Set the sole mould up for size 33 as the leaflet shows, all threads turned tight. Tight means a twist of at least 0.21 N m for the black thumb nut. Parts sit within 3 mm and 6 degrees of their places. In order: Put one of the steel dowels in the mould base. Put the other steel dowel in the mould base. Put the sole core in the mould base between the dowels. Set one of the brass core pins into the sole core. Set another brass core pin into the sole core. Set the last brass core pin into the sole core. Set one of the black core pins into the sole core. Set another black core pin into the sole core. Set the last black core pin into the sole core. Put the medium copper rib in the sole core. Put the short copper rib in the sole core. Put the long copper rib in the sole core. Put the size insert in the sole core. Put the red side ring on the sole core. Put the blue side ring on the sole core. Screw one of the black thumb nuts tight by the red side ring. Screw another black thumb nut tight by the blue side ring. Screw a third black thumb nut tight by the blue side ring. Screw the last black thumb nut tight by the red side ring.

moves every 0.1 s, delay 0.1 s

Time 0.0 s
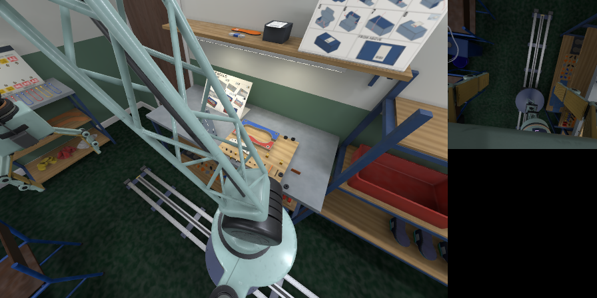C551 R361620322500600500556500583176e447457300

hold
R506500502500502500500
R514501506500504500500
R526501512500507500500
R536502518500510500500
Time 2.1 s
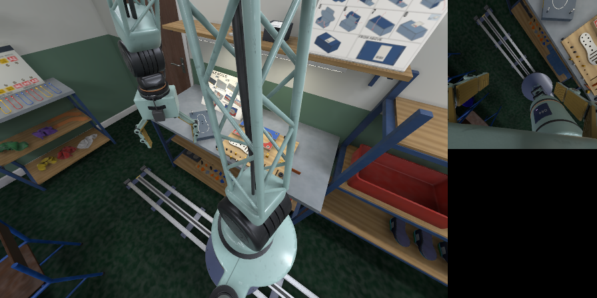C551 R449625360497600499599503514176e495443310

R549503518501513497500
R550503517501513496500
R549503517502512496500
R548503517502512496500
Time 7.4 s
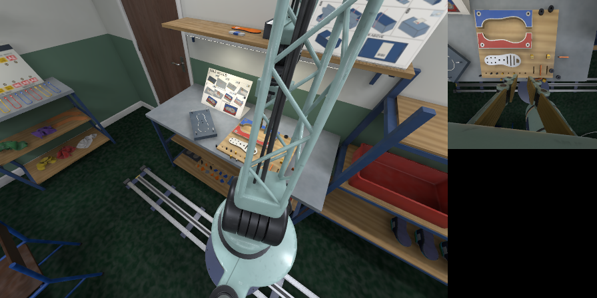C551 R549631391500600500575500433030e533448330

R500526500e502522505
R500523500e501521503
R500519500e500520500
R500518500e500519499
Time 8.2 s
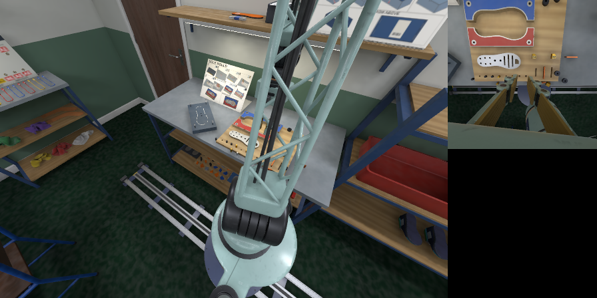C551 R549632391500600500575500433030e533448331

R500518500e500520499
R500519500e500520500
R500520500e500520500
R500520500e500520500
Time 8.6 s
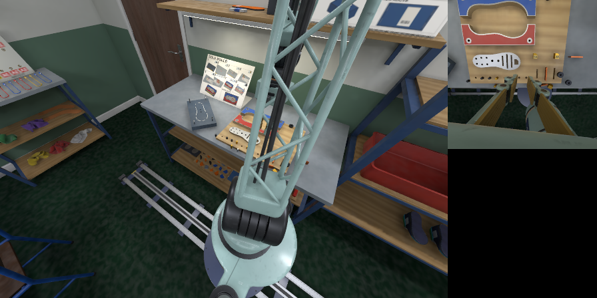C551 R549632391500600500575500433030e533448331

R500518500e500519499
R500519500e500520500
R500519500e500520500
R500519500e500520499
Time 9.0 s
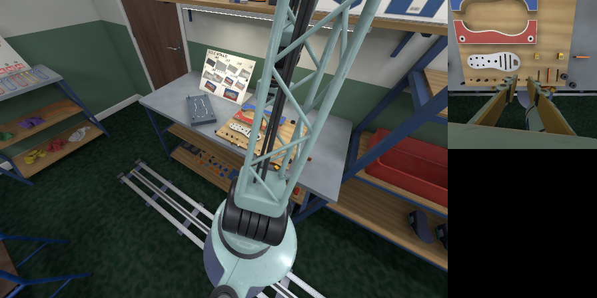C551 R549632391500600500575500433030e533448331

R500519500e500520499
R500520500e500520500
R500519500e500520500
R500519500e500520499
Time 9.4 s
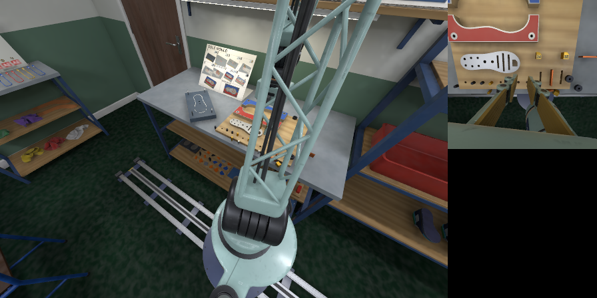C551 R549632391500600500575500433030e533447331

R500516500e499519496
R500512500e498517493
R500507500e499510496
hold
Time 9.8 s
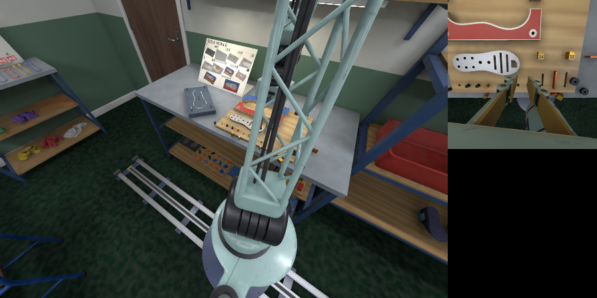C551 R549630391500600500575500433030e532447329

R500501500
hold
hold
hold
hold
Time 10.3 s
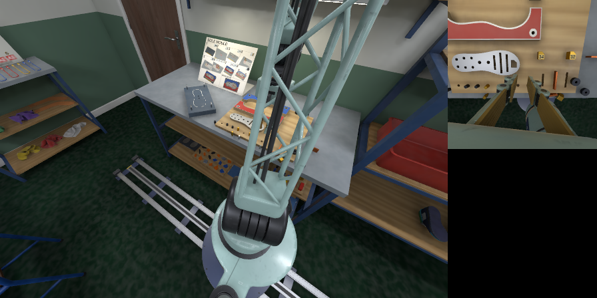C551 R549630391500600500575500433030e532446329

hold
R490500498500499500500
R477501497500497500500
R463501496500495500500
R455501495499494501500
R450500493499494501500
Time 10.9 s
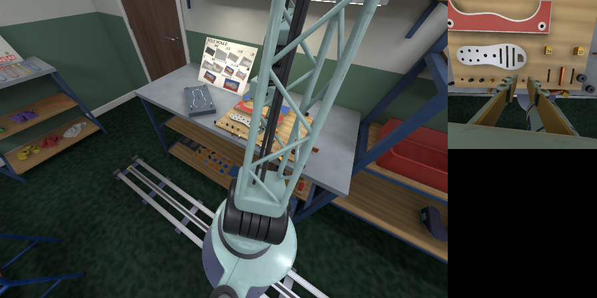C551 R538631389501600500578499437030e526446328

R452501494500495502500
R464504496500496503500
R479507497500497503500
R490506499
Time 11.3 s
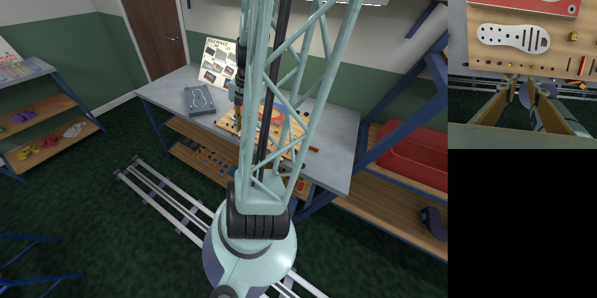C551 R520632387502600500582498443030e519446328

hold
hold
hold
hold
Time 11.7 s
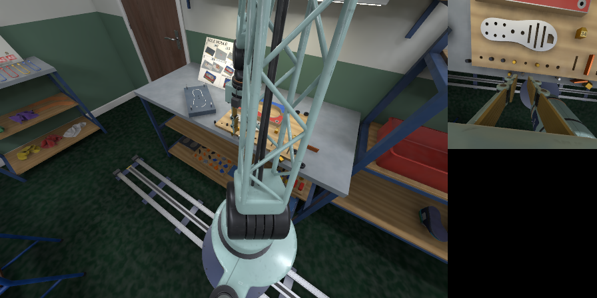C551 R519633387500600500583500444030e519446328

hold
hold
hold
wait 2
R500509499
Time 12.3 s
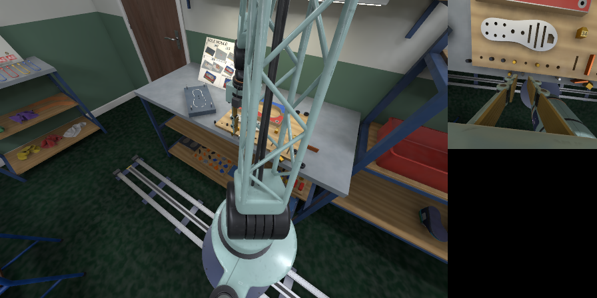C551 R519633387500600500583500444030e519446328

R500517499
R500520501
R500516500
R500509499
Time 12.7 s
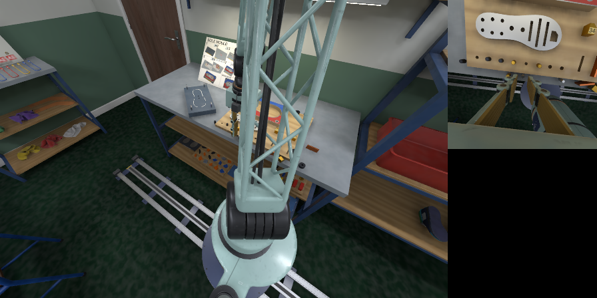C551 R519640387500600499583500444030e519449337

R500503500
hold
R500500500
R500499499500500500470
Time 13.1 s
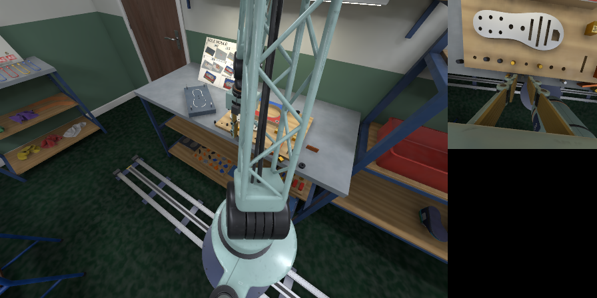C551 R519641386500600500583500444030e519449338

hold
hold
hold
hold
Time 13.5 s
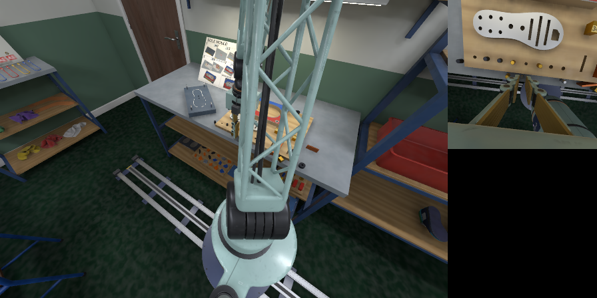C551 R519641386500600500583500444009e519449338

hold
hold
hold
R500491500
R503480500
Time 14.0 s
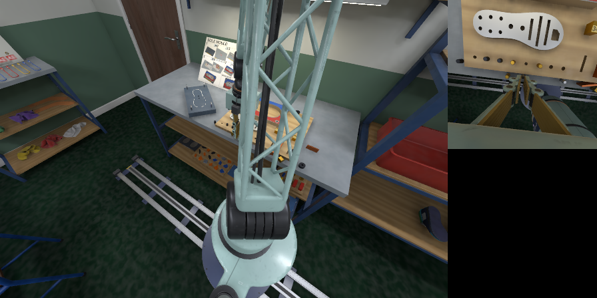C551 R519640386500600500583500444008e519448336

R513473498
R526474497
R539482495
R548492494499501499500
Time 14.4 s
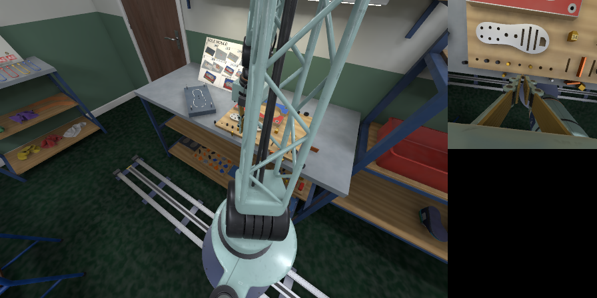C551 R532629385497600500583502444008e524444323

R552498494499502498500
R553498493
R553498493
R552498493499501496500
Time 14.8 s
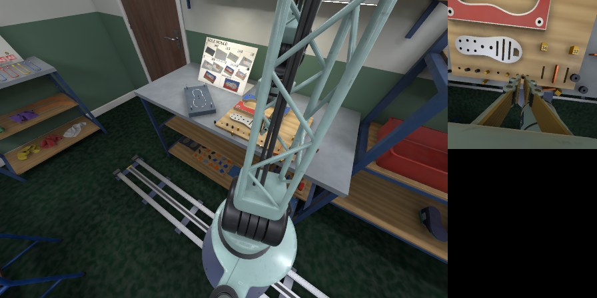C551 R551628383496600500582503442008e533444321

R552498492
R552499492499501496500
R552499493
R552498493499501497500
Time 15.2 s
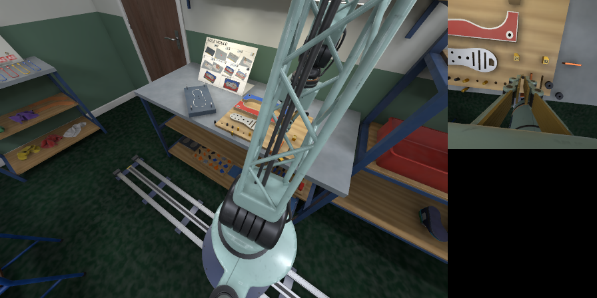C551 R574627380497600501581503442008e542445321

R553498493499502497500
R553498493
R550499494
R546499494498501497500
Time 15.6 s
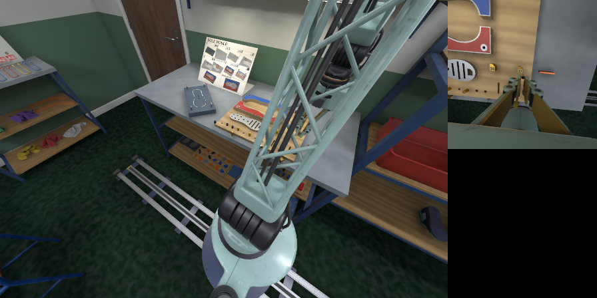C551 R596626377497600501580503440008e553447321

R536499495
R525500496
R513500498
hold
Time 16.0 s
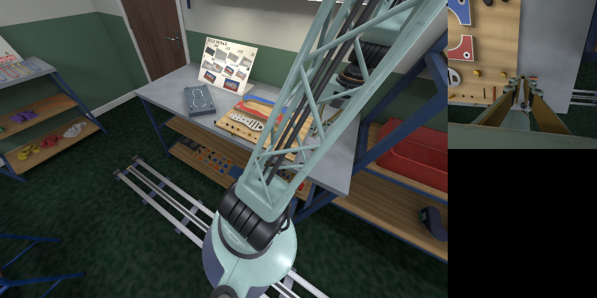C551 R607625376499600500580501439008e558449322

hold
hold
hold
B503500500
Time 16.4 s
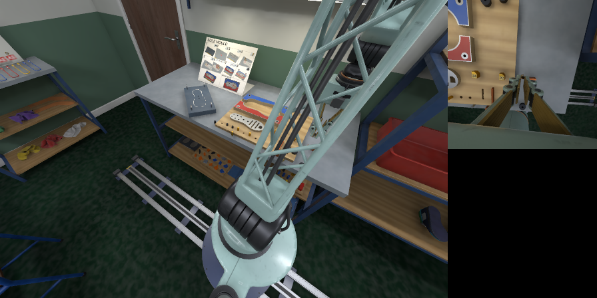C551 R608625376500600499580500440008e557449322

B508500500
B514500500
B520500500
B525500500
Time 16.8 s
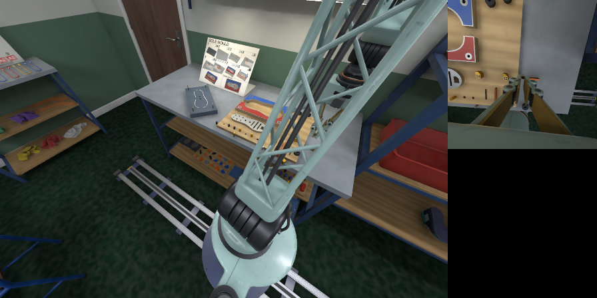C551 R608625376499600500580500440008e557449322

B531500500
B536500500
B541500500
B545500500
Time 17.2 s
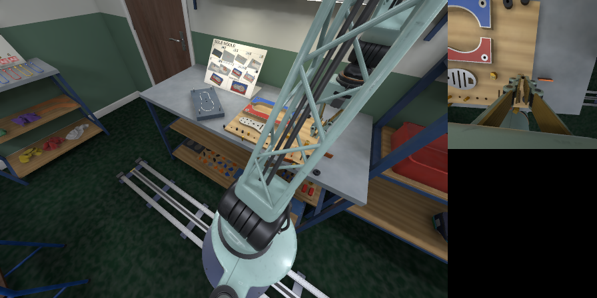C551 R608625376500600500580500439008e557449322

B549500500
B553500500
B557500500
B560500500
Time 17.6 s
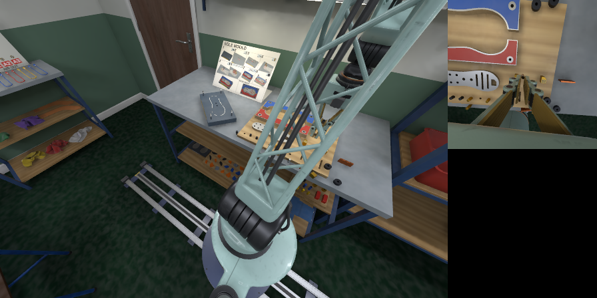C551 R608625376500600500580500439008e557449322

B562500500
B565500500
B566500500
B568500500
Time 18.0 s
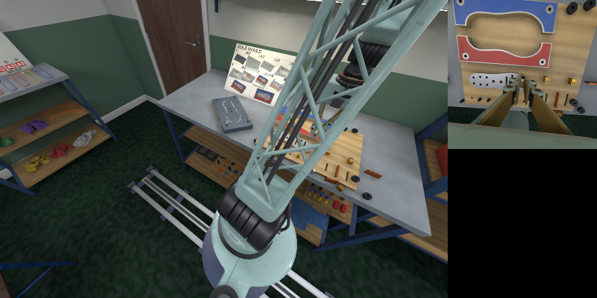C551 R608625376500600499580500439008e558449322

B569500500
B569500500
B569500500
B568500500
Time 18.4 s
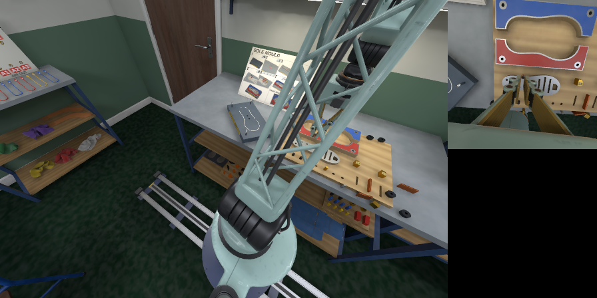C551 R608625376500600499580500439008e557449322

B567500500
B566500500
B564500500
B562500500
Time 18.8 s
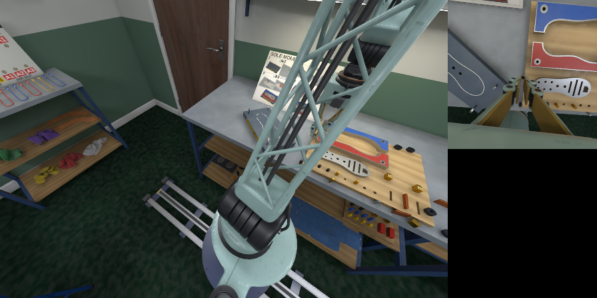C551 R608625376500600499580500439008e558449322

B559500500
B555500500
B551500500
B547500499
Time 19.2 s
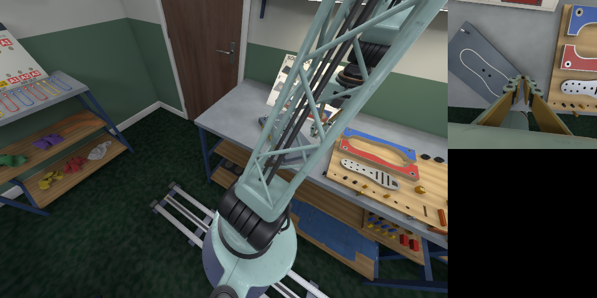C551 R608625376500600499580500440008e557449322

B543500499
B538500500
B533500501
B528500500
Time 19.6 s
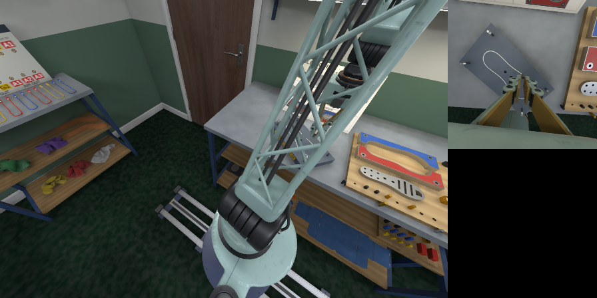C551 R608625376500600499580500439008e557449322

B523500500
B517500500
B512500500
hold
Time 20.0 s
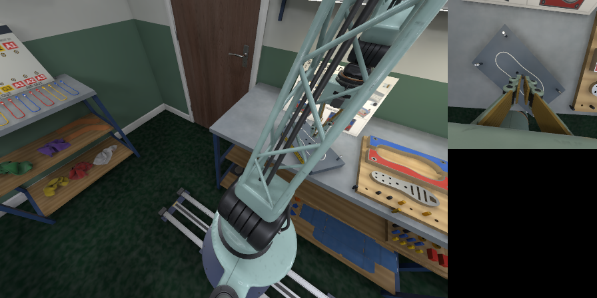C551 R608625376500600499580500439008e557449322

hold
hold
hold
hold
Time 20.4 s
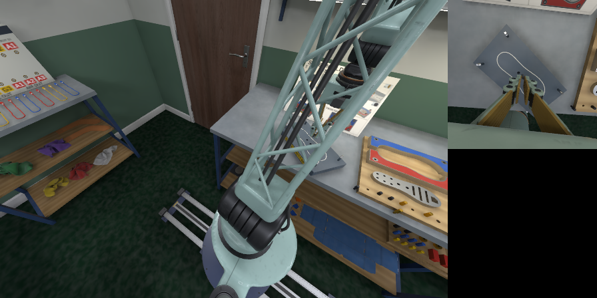C551 R608625376500600500580500440008e557449322

R495505504
R492510507
R493514506
R496513502
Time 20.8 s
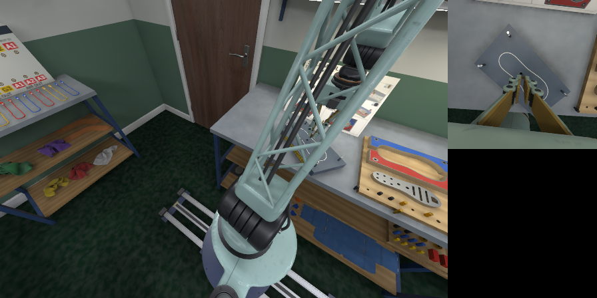C551 R605629378500600499580499439008e559450326

R498509501
hold
hold
hold
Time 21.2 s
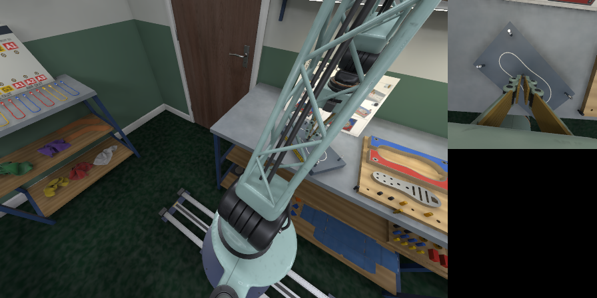C551 R605631378500600500580500440008e560451327

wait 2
R500501500
R500503500
R499504500
R499504500
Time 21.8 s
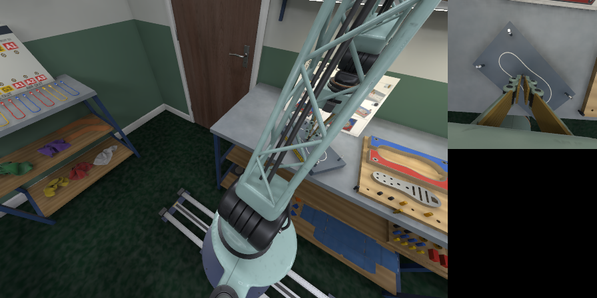C551 R605632378500600499580500439008e560451328

R500504500501500500500
R501505500
R500506500
R500500500
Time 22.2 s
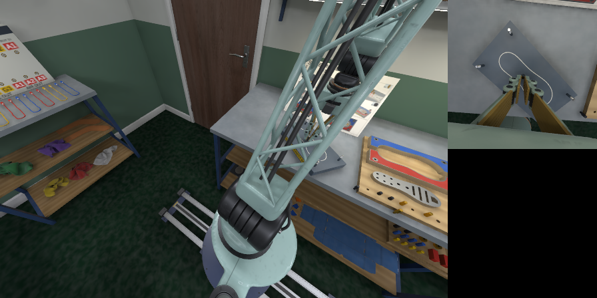C551 R605633378500600501580501439008e561451328

R500500500
hold
hold
hold
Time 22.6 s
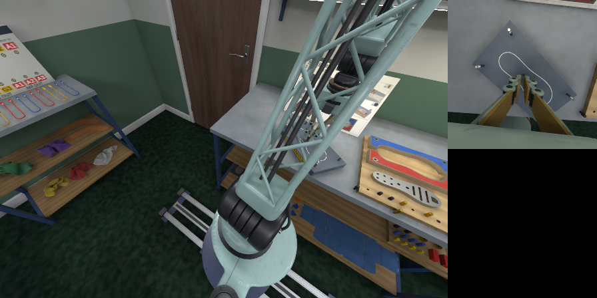C551 R605633378500600500580500439008e561451328

hold
R499501499
R499502499
hold
R499502499499500500500
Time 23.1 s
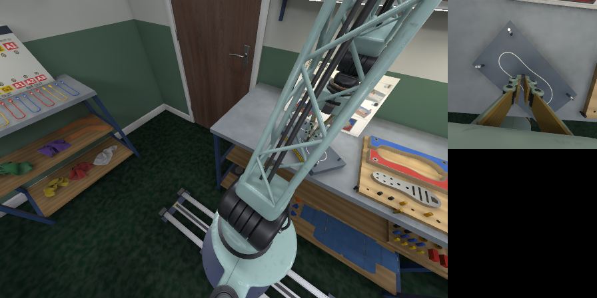C551 R604633378500600501580501439008e560451327

hold
hold
R501502499
R502502499
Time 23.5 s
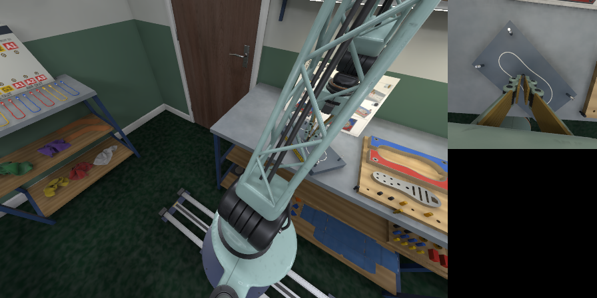C551 R604633378500600501580500440008e560451328

R502502499
hold
hold
R500502499
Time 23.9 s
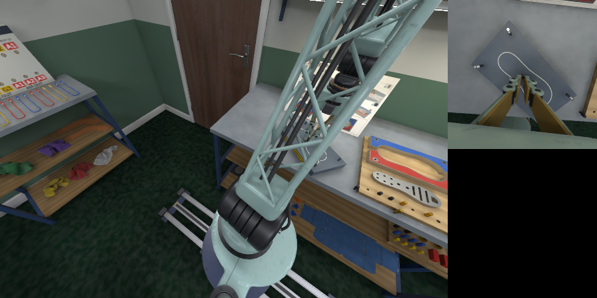C551 R605633378500600500580500440008e561451328

R500503499
R500505500
R500500500
hold
hold
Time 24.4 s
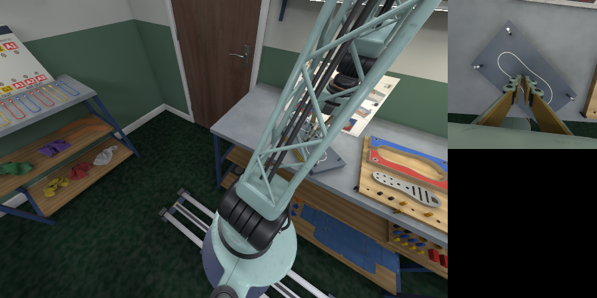C551 R605634378500600500580500440008e561451328

hold
hold
hold
R500500500
hold
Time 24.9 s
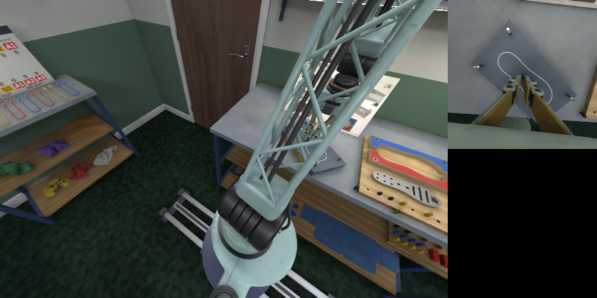C551 R605634378500600500580500439008e561451328

hold
hold
R500500500500500500510
R500500500500500500509
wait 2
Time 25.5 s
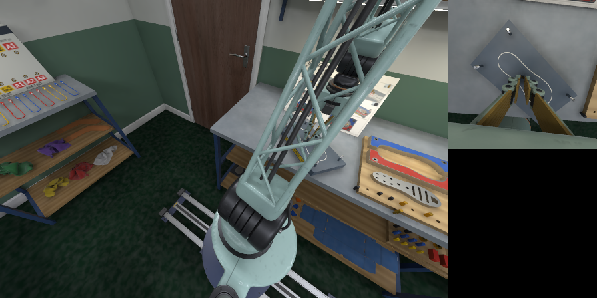C551 R605634378500600500580500440018e561451328

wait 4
R501495500
R501490500
R503492504
R504498508
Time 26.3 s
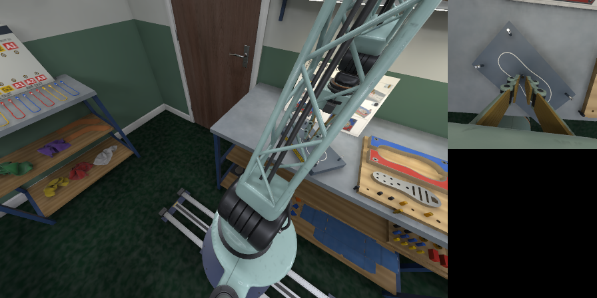C551 R605631378500600500580500439018e560451327

R503501506
hold
hold
hold
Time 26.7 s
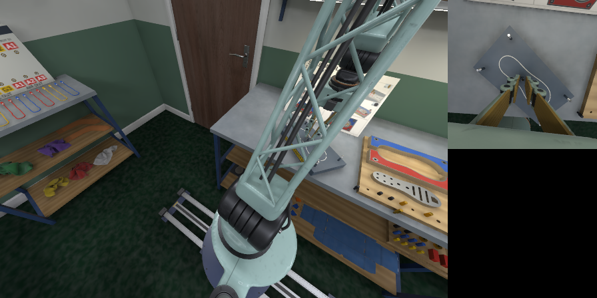C551 R606631380500600500580500440018e561451328

R500500500500500500482
hold
hold
hold
hold
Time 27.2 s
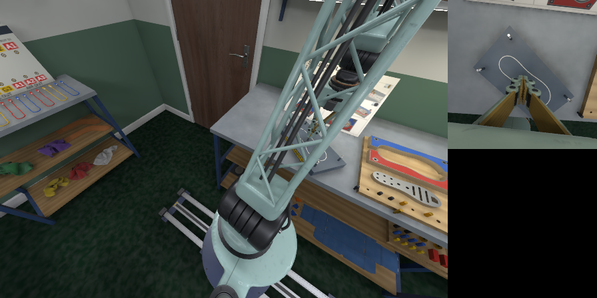C551 R606631380500600500580500440000e561451328

hold
R500501500
R500504500
R500506500
R500507500
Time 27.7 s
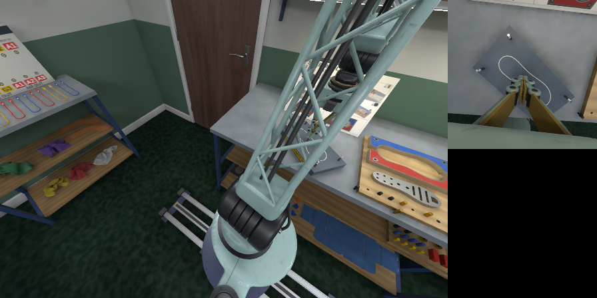C551 R606632380500600500580500440000e561452329

R500508500
R500510500
R500511500
R500512499
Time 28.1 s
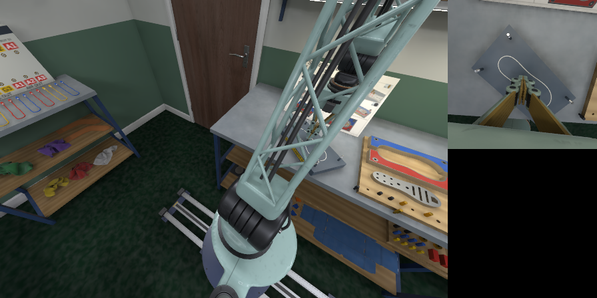C551 R606634380500600500580500440000e562452330

R500513500
R500513500
R500513500
R500513500
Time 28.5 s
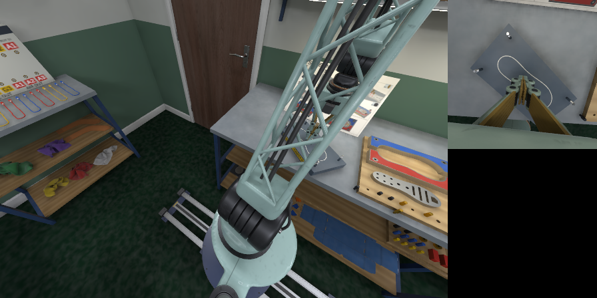C551 R606635380500600500580500440000e563453331

R500514500
R500515500
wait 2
R500498500
R501492499
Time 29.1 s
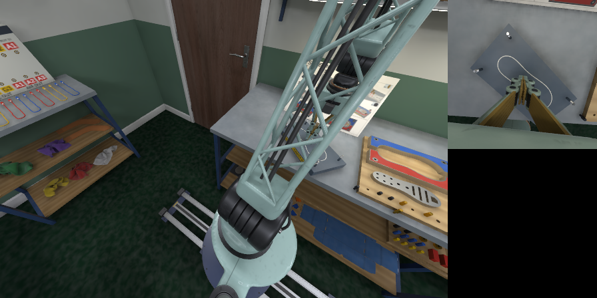C551 R606634380500600500580500440000e562452330

R502478496
R506466493
R514467482
R525480471500499500500
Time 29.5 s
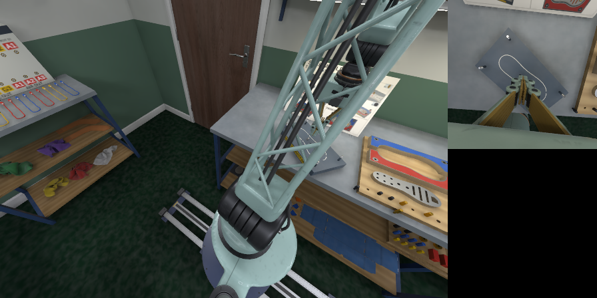C551 R610622376500600500580500440000e557448320

R532493463500499500500
R533500459499499499500
R534504458499498499500
R533504458
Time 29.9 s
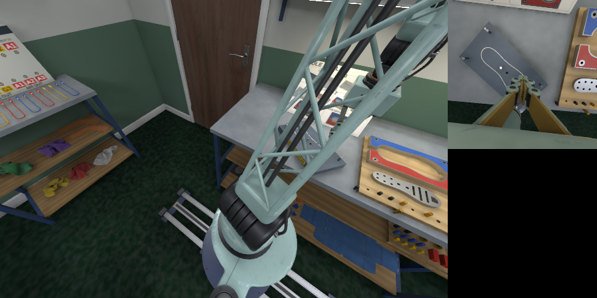C551 R624621359499600502581502442000e562447312

R534503458498499499500
R534504458
R534504458497499498500
R534504458497498498500
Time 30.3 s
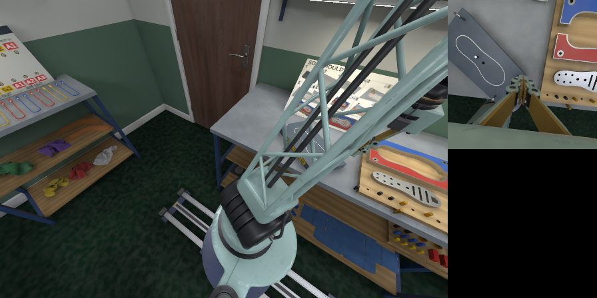C551 R638623342499600503582503443000e570449306

R534503458
R534504458498499498500
R534504459498498498500
R534504458
